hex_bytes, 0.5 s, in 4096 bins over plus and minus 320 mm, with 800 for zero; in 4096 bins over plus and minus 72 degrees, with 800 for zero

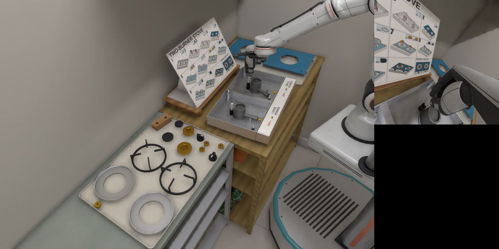R 255 812 1158, 1 99 12, 3 -12 99, 0, tips 21 56 176, 34 78 178, 9 77 178, -14 60 80, -31 60 72. Base. Camera 942, -6 71 70, 100 8 0

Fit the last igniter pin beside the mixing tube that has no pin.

8047F585180D81B803FFF800800800800800800800800800800800800800800800800800800
